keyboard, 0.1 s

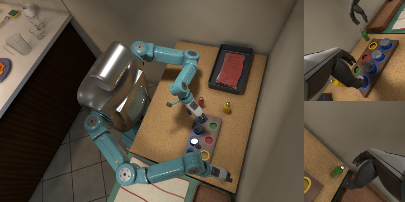R 96 1028 101, 2 100 -1, 94 -2 -35, 64, tips 15 7 124, 21 86 125, 4 86 125. L 27 1040 397, 2 100 -2, -74 3 67, 62, tips 15 -8 124, 21 -85 126, 4 -86 126. Base. Camera 1984, -19 88 44, 98 21 0

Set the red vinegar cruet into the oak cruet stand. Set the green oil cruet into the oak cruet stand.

R> d5 f6 w3 L> d4 r2 w13 q1
